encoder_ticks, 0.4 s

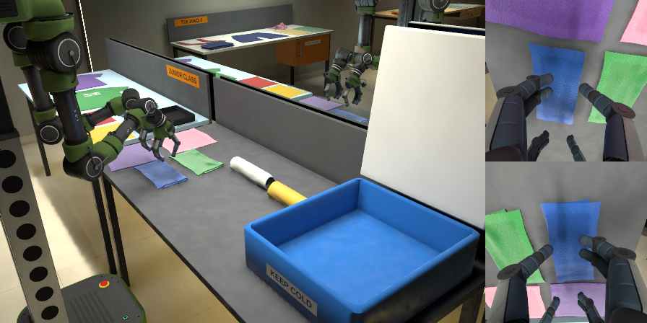R joints -26 -3 116 -17 -76 -156, 463 -66 908, 0 0 -100, -100 -1 0, 39, tips 0 -29 145, 12 28 146, -12 27 146. L joints -25 -3 116 -17 -76 -156, 468 72 907, 0 0 -100, 100 1 0, 39, tips 0 29 145, 12 -27 146, -12 -28 147. Torso joints 668. Base. Camera -220 -1617 1644, 51 75 -42, 81 -58 -4
1748,2011,3369,1858,1182,278,39,0,-29,145,12,28,146,-12,27,146,1760,2015,3363,1859,1184,277,39,0,29,145,12,-27,146,-12,-28,147,668,0,0,2048

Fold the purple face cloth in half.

1709,1945,3433,1834,1173,314,39,0,-29,145,12,28,146,-12,28,146,1722,1949,3428,1836,1173,312,39,0,29,145,12,-28,146,-12,-27,146,668,0,0,2048
